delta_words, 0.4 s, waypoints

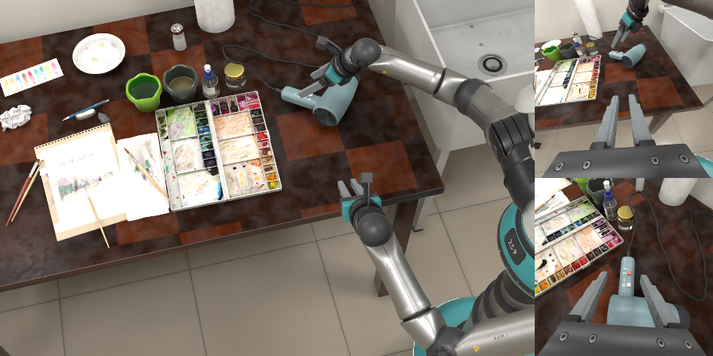R 42 1575 1244, -57 79 24, 47 8 88, 61. L 119 1506 897, -16 57 81, 98 3 18, 18. Camera 1686, -4 85 52, 100 4 0

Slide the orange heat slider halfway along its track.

R left 10 down 78 away 12 tipaway 1 cw 1 L right 0
